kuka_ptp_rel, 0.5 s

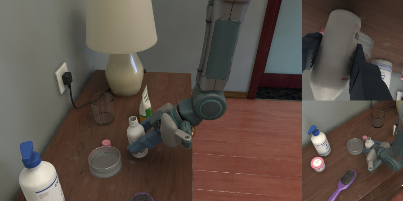R joints -23 60 116 -1 -45 -5, 608 244 868, 69 31 -66, -45 89 -6, 45. Torso joints 305. Camera 309 705 1391, 39 -73 -56, -89 -46 -2

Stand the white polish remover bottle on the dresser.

PTP_REL {A1 -0.60, A2 4.77, A3 -0.70, A4 1.04, A5 -8.82, A6 3.56}
GRIP(43.0)
